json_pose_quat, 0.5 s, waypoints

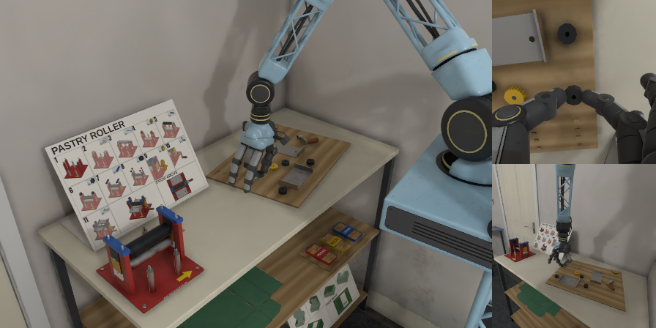R 650 -12 917, 0 0 -100, 7 100 0, 19, tips 0 -23 175, 30 97 175, 0 20 178, -30 97 175. Camera -66 1014 1707, 51 -68 -52, -80 -60 -1
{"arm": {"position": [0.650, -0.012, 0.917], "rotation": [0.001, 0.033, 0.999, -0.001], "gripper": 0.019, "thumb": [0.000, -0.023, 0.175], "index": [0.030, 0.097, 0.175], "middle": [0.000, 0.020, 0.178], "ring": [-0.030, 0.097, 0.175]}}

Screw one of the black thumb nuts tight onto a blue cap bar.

{"arm": {"position": [0.652, 0.021, 0.928], "rotation": [0.000, -0.065, 0.998, -0.001], "gripper": 0.005, "thumb": [0.000, -0.001, 0.166], "index": [0.030, 0.095, 0.176], "middle": [0.000, -0.013, 0.161], "ring": [-0.030, 0.094, 0.176]}}
